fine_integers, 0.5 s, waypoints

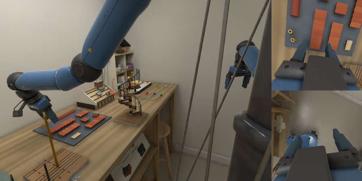R 462 -332 962, 16 -5 -99, -1 -100 5, 94. L 329 680 900, 32 -19 -93, -51 -86 0, 56. Base. Camera -343 295 1235, 95 -5 -31, -6 -100 -4
46164,-33213,96243,30827,-127,2521,9400,32946,67992,90046,28807,-7845,5635,5588,0,0,0

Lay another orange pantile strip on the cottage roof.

46191,-33206,95272,30825,-125,2519,9400,32963,68000,89047,28894,-7895,5693,5588,9,-2,-2
